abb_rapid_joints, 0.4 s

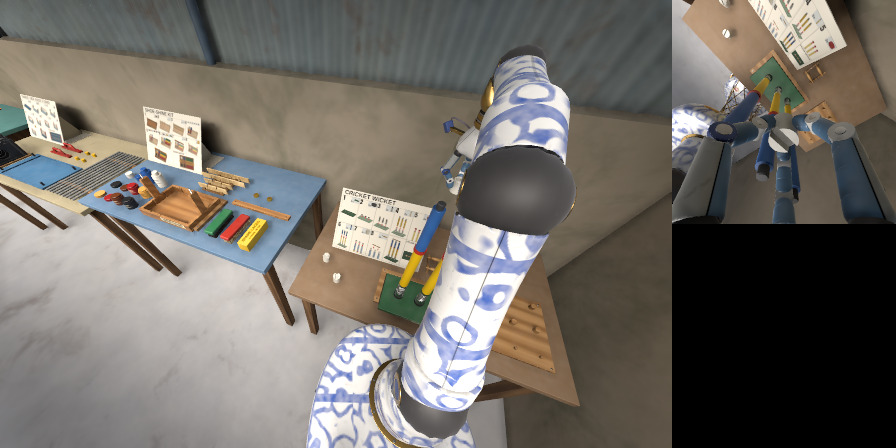R joints 3 19 -24 72 8 90 62, 495 -157 550, 1 1 -100, 4 -100 -1, 25, tips 0 -19 146, 16 9 146, -20 12 145. Torso joints 576. Base. Camera 18 153 918, 66 2 -75, 2 -100 0
MoveAbsJ [3.2,19.1,-23.8,72.1,8.2,90.3,61.9], vmax, fine, tool0;
g_MoveTo 24.7;
Set_thumb [0.0,-19.3,145.9];
Set_index [16.4,9.5,145.8];
Set_middle [-19.7,11.6,145.4];
Set_torso [575.5];
Set_base [0.0,0.0,0.0];

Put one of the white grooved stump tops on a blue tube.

MoveAbsJ [9.7,12.1,-27.2,75.3,5.7,93.7,52.2], vmax, fine, tool0;
g_MoveTo 9.7;
Set_thumb [0.0,1.7,134.8];
Set_index [-9.6,-4.5,129.7];
Set_middle [4.3,-4.4,130.4];
